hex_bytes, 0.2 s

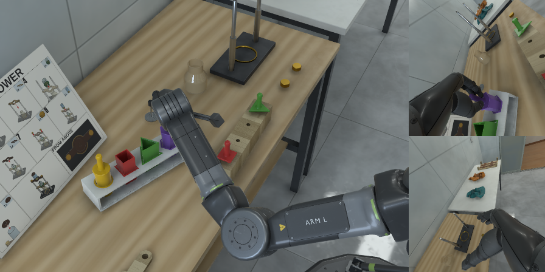R 336 599 1143, -74 62 25, 47 22 86, 96, tips 15 -12 123, 21 106 124, 4 106 125, -13 107 122, -28 104 102. L -82 920 926, -24 96 17, -10 15 -98, 3, tips 16 -36 124, 25 -55 125, 6 -54 125, -10 -43 56, -22 -42 51. Base. Camera 1800, 1 72 69, 100 -1 0

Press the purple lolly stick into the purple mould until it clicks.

80080080080080080000080080080080080080080080080080080080080080080081680D831800800800FFF7F28408277FD7DC80F8077D4816800800800800800800800800800
